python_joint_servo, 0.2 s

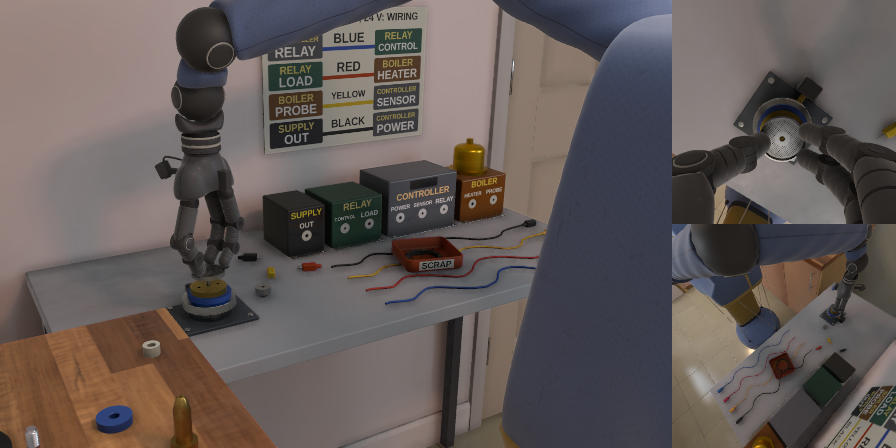R joints 115 -9 -111 84 -67 27 -117, 704 294 860, 0 0 -100, 52 -86 0, 28, tips 0 -26 176, 15 25 178, -15 25 178. Torso joints 516. Camera -313 679 1295, 80 -50 -33, -53 -85 0
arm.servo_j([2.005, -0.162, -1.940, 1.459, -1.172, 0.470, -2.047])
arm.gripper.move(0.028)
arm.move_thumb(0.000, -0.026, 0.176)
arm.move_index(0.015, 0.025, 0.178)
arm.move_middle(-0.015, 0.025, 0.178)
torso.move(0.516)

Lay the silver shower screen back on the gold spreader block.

arm.servo_j([2.001, -0.162, -1.942, 1.462, -1.170, 0.465, -2.045])
arm.gripper.move(0.013)
arm.move_thumb(0.000, -0.007, 0.169)
arm.move_index(0.015, 0.010, 0.172)
arm.move_middle(-0.015, 0.009, 0.173)
